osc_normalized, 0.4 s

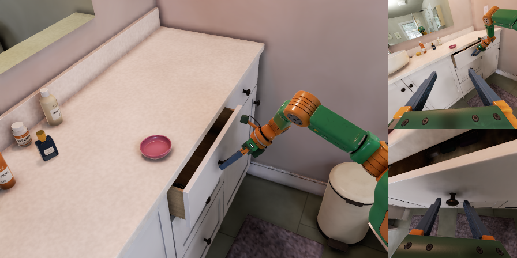R 352 -501 63, 70 -14 -70, -58 -69 -43, 56. L 333 86 296, 40 -89 -21, -91 -36 -18, 80. Camera 623 288 918, -16 -75 -64, -97 24 -4

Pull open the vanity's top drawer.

[0.013, -0.004, -0.016, 0.003, 0.001, -0.014, 0.60, 0.000, 0.000, 0.000, 0.000, 0.000, 0.000, -1.00]
